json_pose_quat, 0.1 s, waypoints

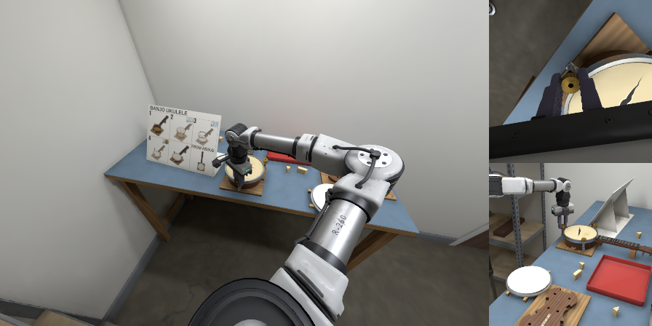R 715 74 87, 0 0 -100, 72 69 0, 22. Base. Camera 254 8 598, 75 7 -66, 9 -100 0
{"arm": {"position": [0.715, 0.074, 0.087], "rotation": [0.001, -0.392, -0.920, 0.001], "gripper": 0.022}, "base": [0.000, 0.000, 0.000]}

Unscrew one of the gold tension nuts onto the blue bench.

{"arm": {"position": [0.716, 0.076, 0.087], "rotation": [0.001, -0.028, -1.000, 0.001], "gripper": 0.000}}
